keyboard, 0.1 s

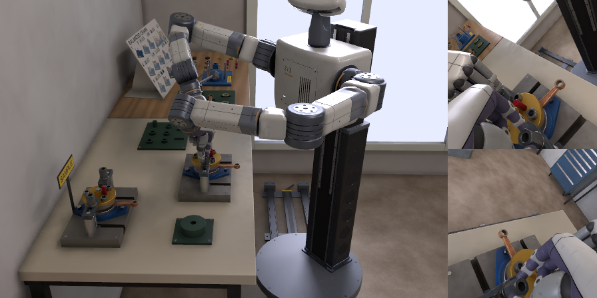R -63 715 1385, 0 100 0, 53 0 -85, 7, tips 15 30 124, 15 62 125, 7 44 67, -10 40 59, -21 39 54. L -66 713 1252, 1 100 1, -31 1 -95, 7, tips 15 -30 124, 16 -61 126, 7 -44 67, -10 -40 59, -21 -40 53. Camera 842, -1 48 88, 100 1 0

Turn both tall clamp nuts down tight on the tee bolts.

R> e7 x7 little 0 1 -1 L> e7 x7 ring 0 -1 -1 little 0 -1 -1
